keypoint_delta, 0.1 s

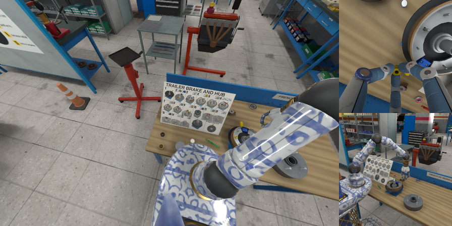R 583 628 300, 0 100 2, -98 0 18, 10, tips 0 -11 146, 12 7 146, -12 7 146. Base. Head 14 59. Camera 1598, 0 85 52, 100 0 0

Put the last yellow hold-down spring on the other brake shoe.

R480512452488501501508500499t500512494i484492491m516491490 B500500500
